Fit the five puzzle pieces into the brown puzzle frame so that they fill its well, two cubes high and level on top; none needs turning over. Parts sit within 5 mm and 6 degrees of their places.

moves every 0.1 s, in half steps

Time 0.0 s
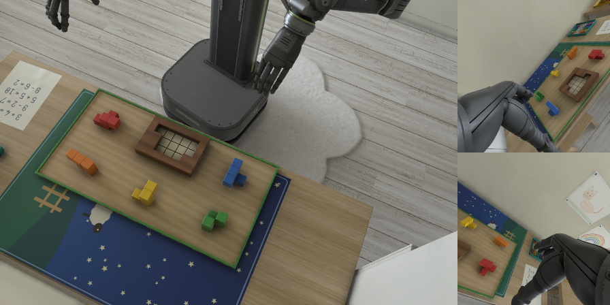C563 R429660414500600500441500419081t513490603i518589604m503590605r489590602l476588586e412612503 L535670388500600500559500581081t513510603i518411604m503410605r489410602l476412586e609657441

R500502504 L500500504
B502503501
B508510502
B515519504
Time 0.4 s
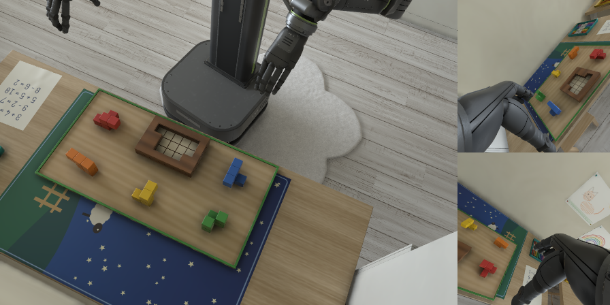C563 R430659411500600500442500419081t513490603i518589604m503590605r489590602l476588586e413612501 L537669386500600500558500581081t513510603i518411604m503410605r489410602l476412586e610657439

B523528506
R504504493 B529536507
B534543508
B537547509
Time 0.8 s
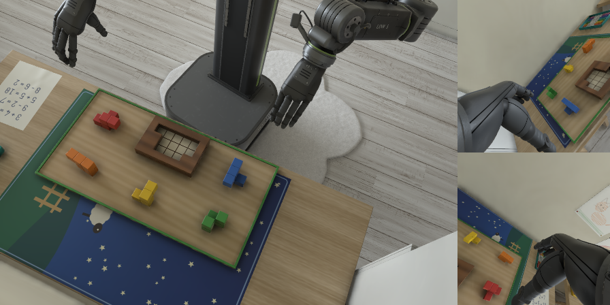C563 R439660388500600500444500417081t513490603i518589604m503590605r489590602l476588586e419612480 L546670365500600500556500583081t513510603i518411604m503410605r489410602l476412586e617657423

L506502501 B539550510
B539551510
B538550510
B536546509
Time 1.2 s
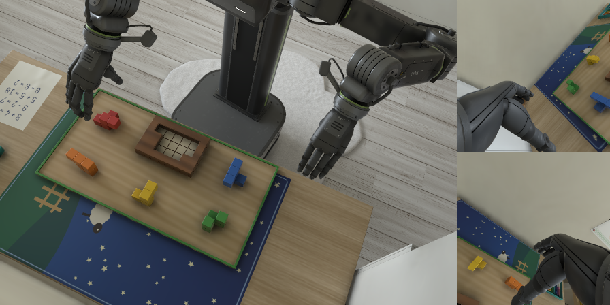C563 R451662356500600501446501416081t513490603i518589604m503590605r489590602l476588586e428612451 L558671336500600501554499584081t513510603i518411604m503410605r489410602l476412586e628657400

B531540509
B525533507
B518524505
L496492516 B512515503
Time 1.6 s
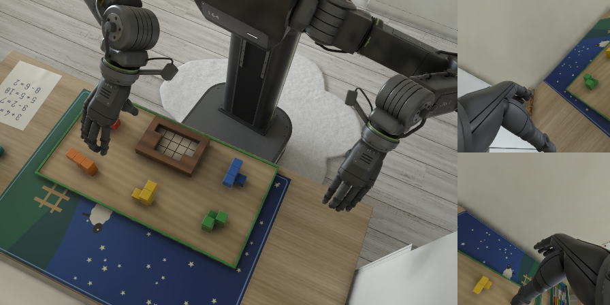C563 R460660341500600500448500415081t513490603i518589604m503590605r489590602l476588586e434610434 L567670323500600500552500585081t513510603i518411604m503410605r489410602l476412586e637658386

hold
hold
hold
hold
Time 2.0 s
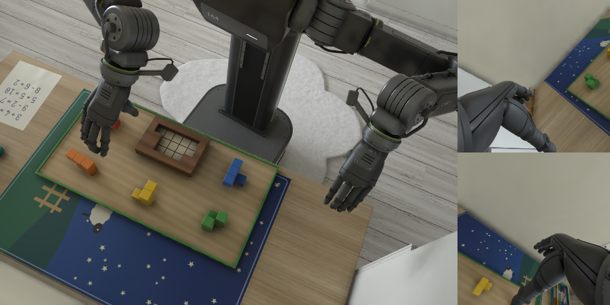C563 R460659341500600500448500415081t513490603i518589604m503590605r489590602l476588586e435609432 L568669324500600500552500585081t513510603i518411604m503410605r489410602l476412586e638658385

hold
hold
hold
hold
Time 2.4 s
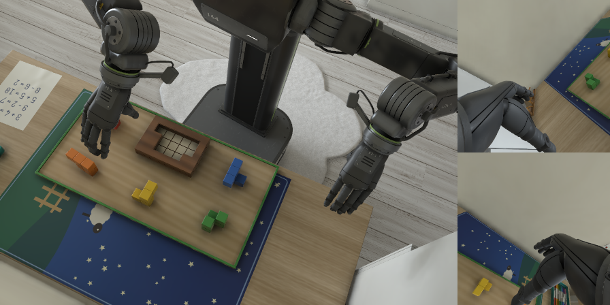C563 R460660340500600500448500415081t513490603i518589604m503590605r489590602l476588586e435609431 L568670323500600500552500585081t513510603i518411604m503410605r489410602l476412586e638658384

hold
hold
hold
L500502504
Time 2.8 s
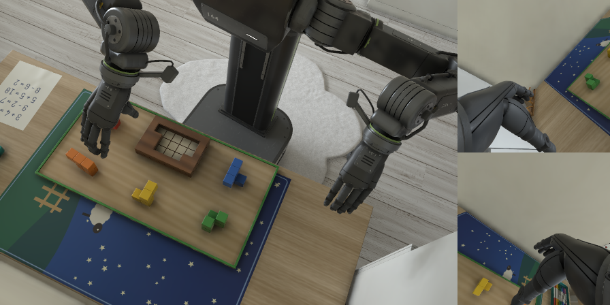C563 R460660341500600500448500415081t513490603i518589604m503590605r489590602l476588586e435609432 L568670323500600500552500585081t513510603i518411604m503410605r489410602l476412586e638658384

Ri499500500m500494500r500499500
Ri497500500m500472495r500483501l501493503
Ri496500500m501453477r501456489l503469505
Ri496500500m502457464r502447464l506449488
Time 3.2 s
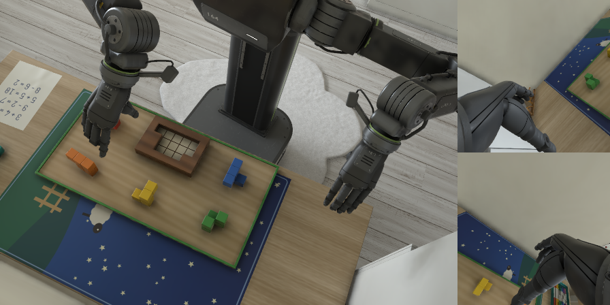C563 R460660341500600500448500415068t513490603i514589604m503550592r490557598l478567591e435609432 L568670323500600500552500585081t513510603i518411604m503410605r489410602l476412586e638659385

Rm502477467r502465456l505455464
Rm501493481r501487469l505478461
Rm500498493
Rm500499495r500500498
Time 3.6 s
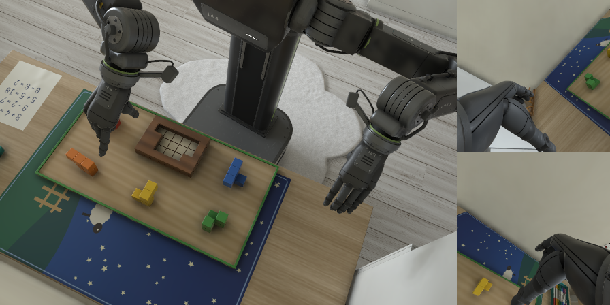C563 R460660341500600500448500415060t513489603i513588604m505536565r491533559l482533552e435609432 L568670323500600500552500585081t513510603i518411604m503410605r489410602l476412586e638659385

Rt500502501i500497501r500501496l500500498
R502502505500498500500t500508501i500492501l500500499
R507502504500494500500t500511501i500488501
R518502500500482500500t500512501i500490500
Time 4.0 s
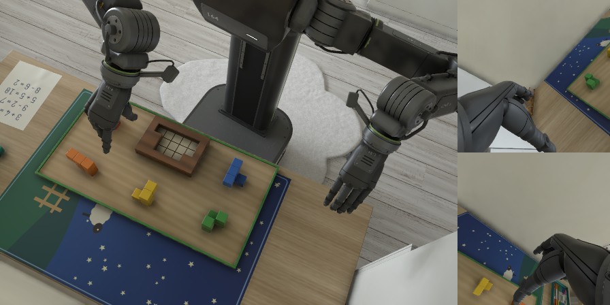C563 R460660341500600500450500414047t513497604i513576607m505536562r491534556l482533550e435610431 L568670323500600500552500585081t513510603i518411604m503410605r489410602l476412586e638659385

R532506494500470500500
R555516486500450500500i500494499
R576530479500430500500t500503498i500492499
R595552473498412499500t500507499i500496500e506570438
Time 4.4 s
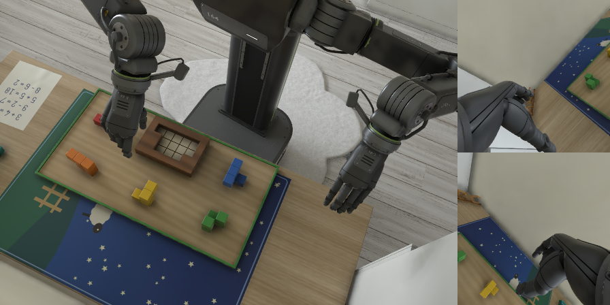C563 R470663338499600501476501403034t513505605i513568605m505536562r491534556l482533550e434613429 L568670323500600500552500585081t513510603i518411604m503410605r489410602l476412586e638659385

R609576469498400499500t500502500e510588426
R615600466498394499500t500508500i501489499m500500499r500500499l500500499e518610414
R618616465499392497500t500501500i500498500m500501500e529634407
R620628466499390497500t500504500e547652403
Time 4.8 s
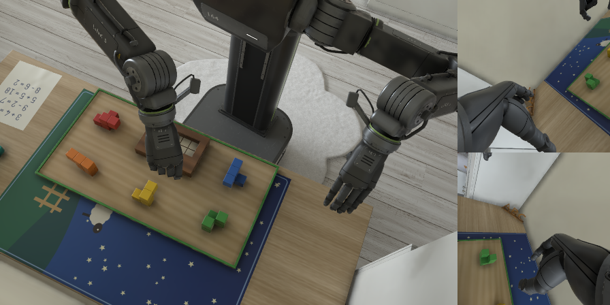C563 R488678331499600502534502406026t513511605i513563605m505537562r491534555l482533550e436625419 L568670323500600500552500585081t513510603i518411604m503410605r489410602l476412586e638658385

R620634466497390496500i499504500m500500501e572662402
R615638470497396496500r500500501l500500501
R607638473496404498500
R589638481497420496500e627656440
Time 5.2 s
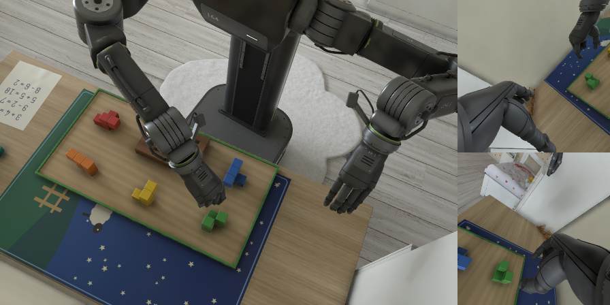C563 R505699325498600501579502439026t513512605i512566605m505537563r491534556l482533550e446648406 L568670323500600500552500585081t513510603i518411604m503410605r489410602l476412586e638659385

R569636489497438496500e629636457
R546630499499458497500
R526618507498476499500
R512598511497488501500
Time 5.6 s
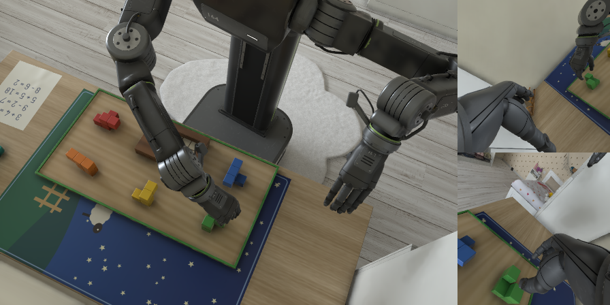C563 R513719323500600501591500459026t513512605i512566605m505537563r491534556l482533550e460666401 L568670323500600500552500585081t513510603i518411604m503410605r489410602l476412586e638659385

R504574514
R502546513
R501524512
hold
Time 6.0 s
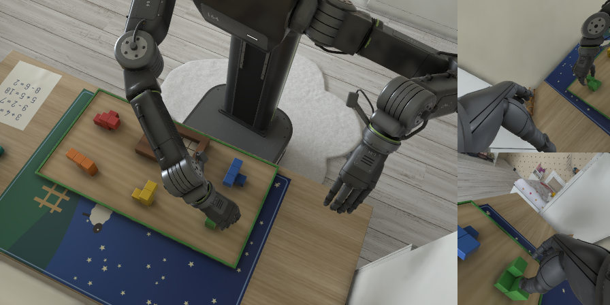C563 R513728323500600500592500460026t513512605i512566605m505537563r491534556l482533550e464671401 L568670323500600500552500585081t513510603i518411604m503410605r489410602l476412586e638659385

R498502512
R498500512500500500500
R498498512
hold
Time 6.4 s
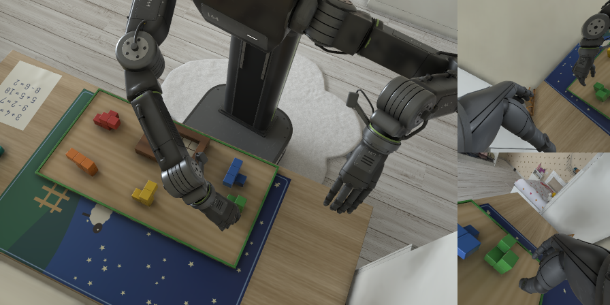C563 R513728323500600501592500460026t513512605i512566605m505537563r491534556l482533550e464672401 L568670323500600500552500585081t513510603i518411604m503410605r489410602l476412586e638659385

hold
R501488514
R506482519
R522482532497504501500
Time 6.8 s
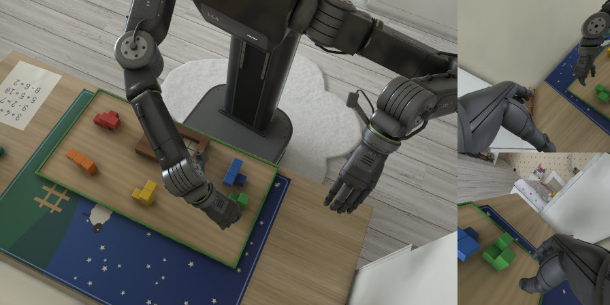C563 R514727323500600500592500460026t513512605i512566605m505537563r491534556l482533550e464672401 L568670323500600500552500585081t513510603i518411604m503410605r489410602l476412586e638659385

R541488547497506501500
R555496558497506501500
R558500562500506500500
R545508551500504500500
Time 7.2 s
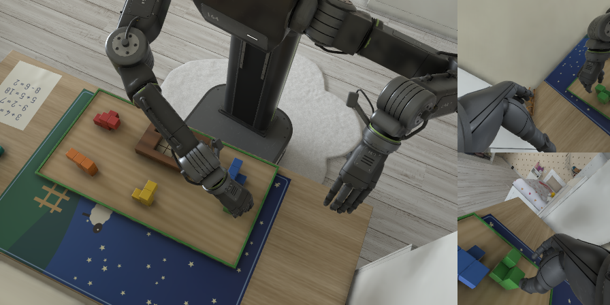C563 R522726331500600499590500457026t513512605i512566605m505537563r491534556l482533550e459671402 L568670323500600500552500585081t513510603i518411604m503410605r489410602l476412586e638659385

R528512533500504500500
R515510519
R505506512
hold
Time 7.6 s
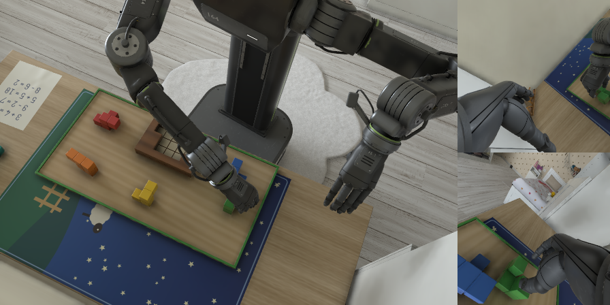C563 R525728333500600500590500456026t513512605i512566605m505537563r491534556l482533550e458671402 L568670323500600500552500585081t513510603i518411604m503410605r489410602l476412586e638659385

hold
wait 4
R498500508
hold
hold
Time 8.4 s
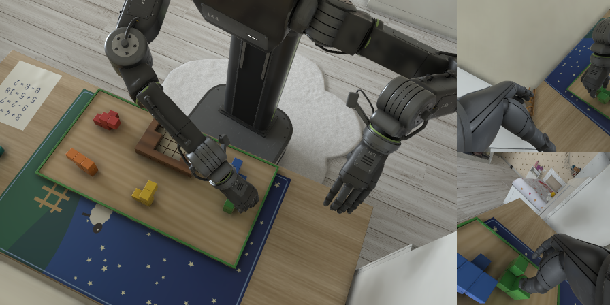C563 R525728334500600500590500456026t513512605i512566605m505537563r491534556l482533550e458671403 L568670323500600500552500585081t513510603i518411604m503410605r489410602l476412586e638659385

hold
R504498509
R507498513
R512498515
R512498515
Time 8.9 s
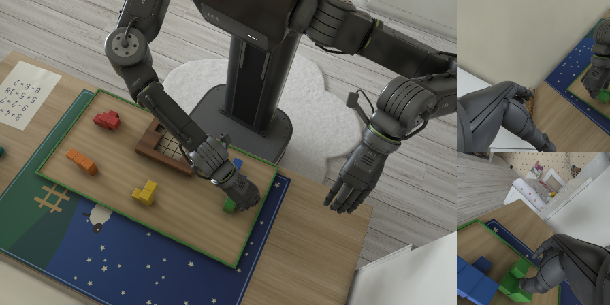C563 R526728335500600500590500456026t513512605i512566605m505537563r491534556l482533550e458671403 L568670323500600500552500585081t513510603i518411604m503410605r489410602l476412586e638659385

R511498513
hold
R503500508500500500500
hold
hold
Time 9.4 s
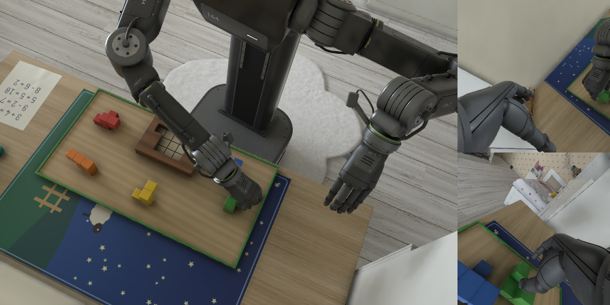C563 R527728335500600500590500456026t513512605i512566605m505537563r491534556l482533550e458671402 L568670323500600500552500585081t513510603i518411604m503410605r489410602l476412586e638659385

hold
R497502505
R497504505
R498512504
R498516504t499503500i500497500
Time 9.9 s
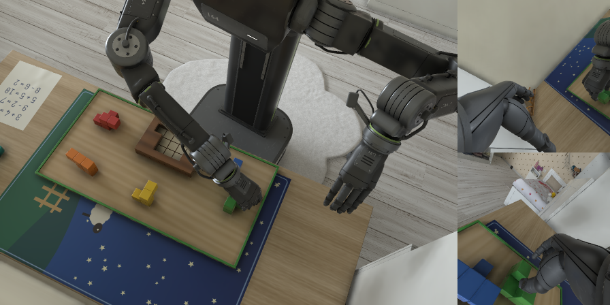C563 R527729335500600500590500456026t513512605i512566605m505537563r491534556l482533550e458672403 L568670323500600500552500585081t513510603i518411604m503410605r489410602l476412586e638659385

R499522506t500504499m500500499r500500499l501500499
R499522506t500508499i501492500m500500497r500500497l501500498
R499518506t500504500i500497500m501500500r500500499l501500500
R499512506t500503500i500496500m500500501r500500501l500500501
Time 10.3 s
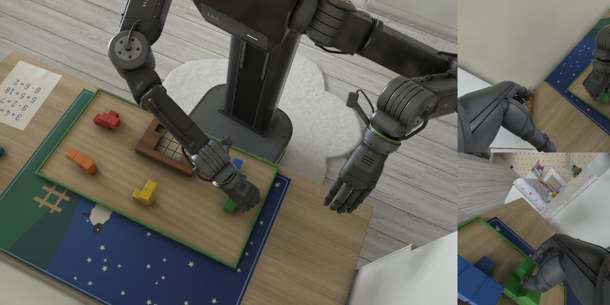C563 R527732335500600500590500456017t513519604i513560605m505536561r492534554l482533549e459674403 L568670323500600500552500585081t513510603i518411604m503410605r489410602l476412586e638659385

R499508506t500503500i500496500l500500501
Ri500496500
R499500506t500503500i500496500
Rt500501500i500496500
Ri500499500
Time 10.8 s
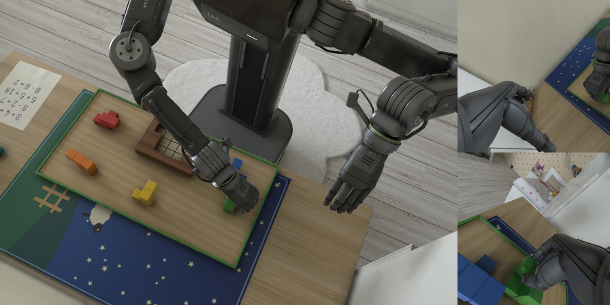C563 R527733335500600500590500456013t513521604i513556605m505536562r492534556l482533550e459674403 L568670323500600500552500585081t513510603i518411604m503410605r489410602l476412586e638659385

Rt500505499i500495499m500500499r500500499l500500499
Rt500510498i501491497m500500497r500500497l500500498
Rl501500498
Rt501510498i502490498m500500497l501500498
R499492506i501491498m500500497r500500498l501500498
R499482506r500500498
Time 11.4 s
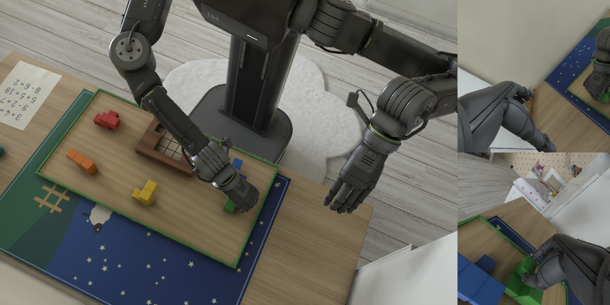C563 R527733335500600500590500456011t513522604i513555605m505536558r492534553l483533547e459674403 L568670323500600500552500585081t513510603i518411604m503410605r489410602l476412586e638659385

R499460506m500500497r500500498l500500498
R498438508
R492424511500506500500m500500498r500500498l500500498
R484424518500514500500m500500498r500500498
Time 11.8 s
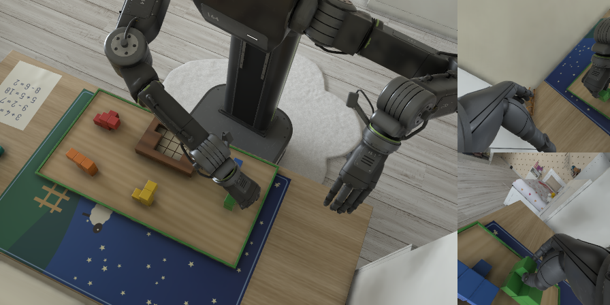C563 R526725335500600500590500455011t513522604i512555605m505537555r492533551l482533545e457670403 L568670323500600500552500585081t513510603i518411604m503410605r489410602l476412586e638659385

R464442533500528500500
R444466550500544500500e430486526
R421484569500562500500m500501499r500501499l500501499e407494544
R402494584500578500500e397502559
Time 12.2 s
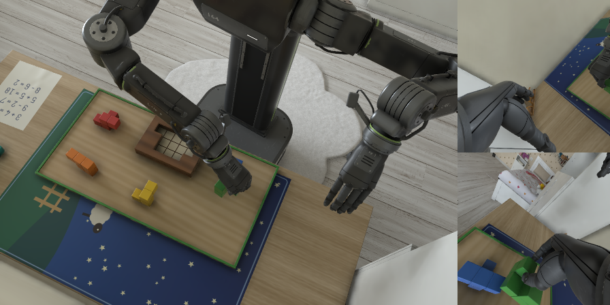C563 R519718341500600500578500438011t513522604i512555605m505537553r492533549l482533544e445665407 L568670323500600500552500585081t513510603i518411604m503410605r489410602l476412586e638659385

R388498597501590498500e396502569
R380500604501598498500
R375502608501604498500r500501499l500501499e413510579
R375502608500604500500e423504577
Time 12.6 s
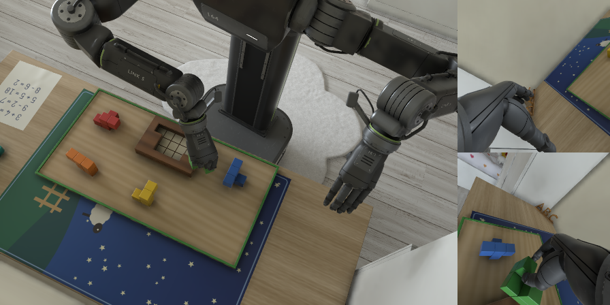C563 R500717356501600500537499407012t513522604i512555605m505538553r492534548l482534543e427665420 L568670323500600500552500585081t513510603i518411604m503410605r489410602l476412586e638659385

R377502605500602500500e438480567
R382502600500596500500e451454555
R397506588502586501500t500510498r499501499e467440537
R413510574502572501500e477442526
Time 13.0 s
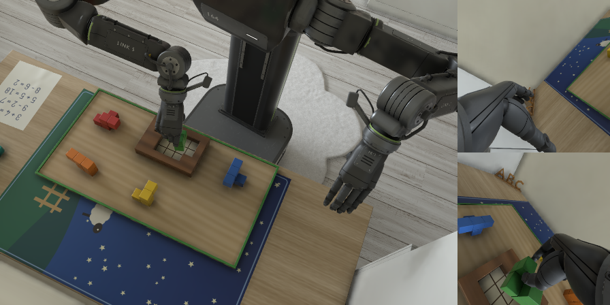C563 R481717372501600499484499401012t513522604i512555605m505538553r492535547l482535543e417660430 L568670323500600500552500585081t513510603i518411604m503410605r489410602l476412586e638659385

R437524555504552502500e493456510
R457536538503534504500e501472498
R476538524503520504500e509482487
R488532514e510490485
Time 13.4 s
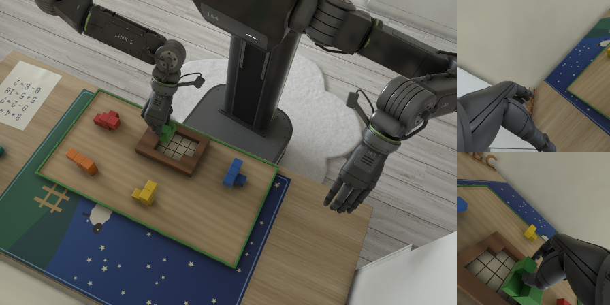C563 R473722378501600499461499408012t512522605i512555605m505538553r491536547l482535543e416654432 L568670323500600500552500585081t513510603i518411604m503410605r489410602l476412586e638659385

R494520508e508494489
R497512505e507494490
Re503498495
hold
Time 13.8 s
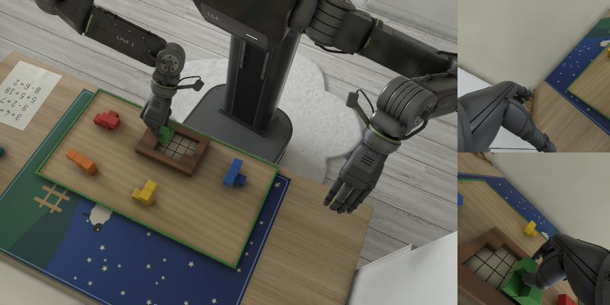C563 R472724379500600499459499409012t512522605i512555605m505538553r491536547l482535543e416653431 L568670323500600500552500585081t513510603i518411604m503410605r489410602l476412586e638658385

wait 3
R502502505
R503504506
hold
hold
